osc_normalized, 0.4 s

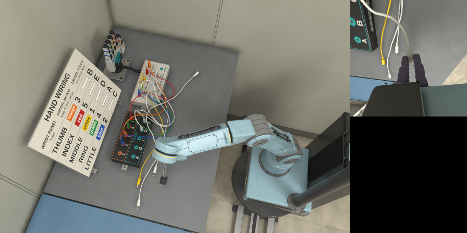R 575 225 106, 6 -14 -99, -93 -35 0, 10. Base. Camera 468 594 1296, 9 -43 -90, -97 -23 1

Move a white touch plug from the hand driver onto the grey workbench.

[-0.060, 0.066, -0.396, -0.005, 0.000, -0.258, 0.99, 0.000, 0.000, 0.000]
